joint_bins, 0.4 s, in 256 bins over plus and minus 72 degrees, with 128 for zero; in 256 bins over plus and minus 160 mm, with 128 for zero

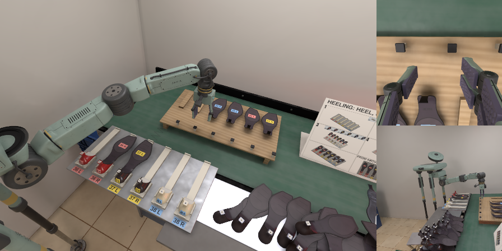R joints -2 102 88 35 -95 -100 -52, 894 -187 143, 1 0 -100, -32 95 -1, 62. Torso joints 598. Base. Camera 306 -607 783, 54 46 -70, 68 -74 3

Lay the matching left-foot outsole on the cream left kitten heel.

127 128 128 129 128 128 127 131 128 204 91 128
